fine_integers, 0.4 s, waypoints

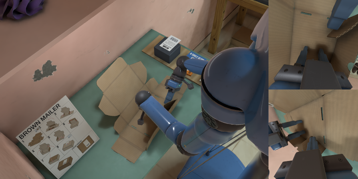R 414 -65 36, -2 72 -70, 2 -70 -72, 0. L 448 30 18, 1 -24 -97, -100 -3 0, 40. Base. Camera 23 555 1195, 41 -41 -81, -80 -60 -10
41433,-6462,3574,-23406,-348,162,0,44819,3004,1761,21205,-20650,2622,4002,0,0,0

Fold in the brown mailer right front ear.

38741,-4014,2772,-23385,-321,122,20,44762,3081,575,21198,-20646,2670,4000,-18,8,1
